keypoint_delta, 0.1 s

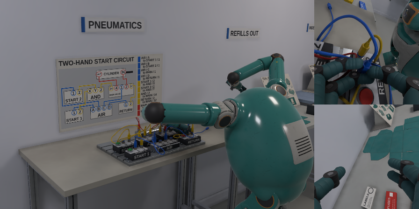R 534 412 2206, 31 42 86, 81 36 -47, 70, tips 0 -44 144, 12 43 146, -12 43 145. L 180 568 1740, 81 49 33, 52 -34 -78, 0, tips 0 9 129, 12 -13 131, -12 5 128. Base. Camera 1489, 0 24 97, 100 -2 0

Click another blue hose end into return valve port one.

R500500500504503498496499502t500501500i500500500m500500500 L499499500506495489492505511t500510500i500495499m500479502 B500500500
